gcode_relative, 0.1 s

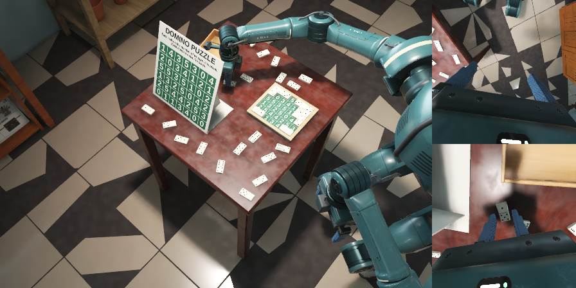R 515 -516 754, 0 1 -100, -43 -90 0, 34. L 395 131 960, 0 0 -100, 0 100 0, 110. Base. Camera 690 407 1879, -6 -50 -86, -98 18 -4

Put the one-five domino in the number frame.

T1 G91 G1 X-0.1 Y-0.2 Z-3.0
